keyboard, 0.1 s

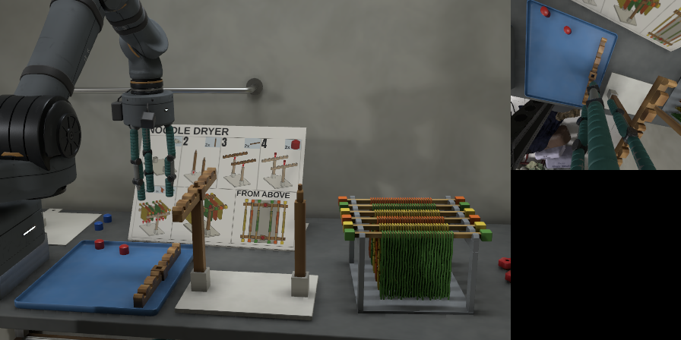R -215 380 1268, 0 100 -1, 63 0 78, 50. Base. Camera 581, -1 26 97, 100 2 0

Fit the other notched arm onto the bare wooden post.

> a1 f22 w1
